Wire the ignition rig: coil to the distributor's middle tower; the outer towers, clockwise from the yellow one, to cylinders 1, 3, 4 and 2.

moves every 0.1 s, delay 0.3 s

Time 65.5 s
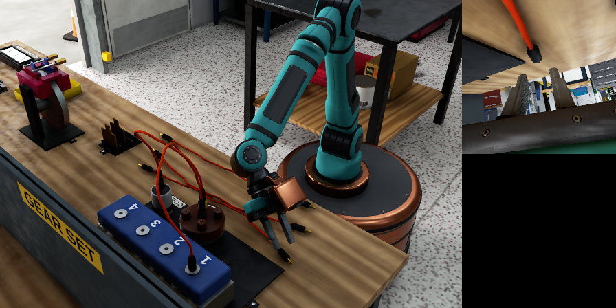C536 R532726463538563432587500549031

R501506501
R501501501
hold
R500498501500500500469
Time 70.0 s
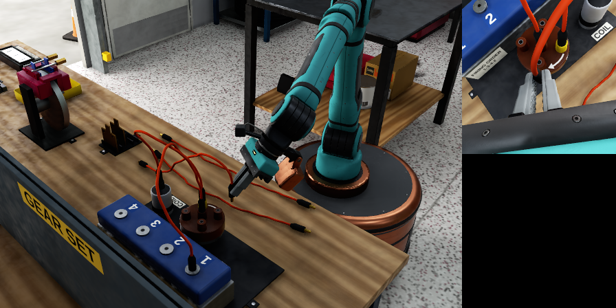C536 R499697482440578482471500596010

R485505496
R491505499
R497507501
R500507501500499501500
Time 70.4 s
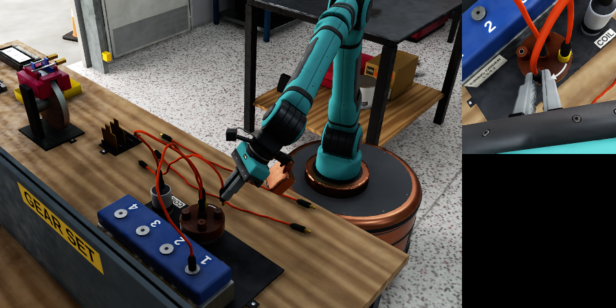C536 R493699480440578482471500596010

R501506501499492501500
R501504501499485500500
R500504502500480500500
R500505501500480500500
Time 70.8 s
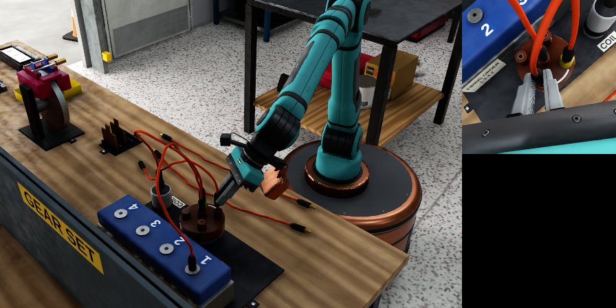C536 R491703479440577481470499595014

R500507501501483500500
R500509501501487500500
R500510501501492499500
R499511501501497498500
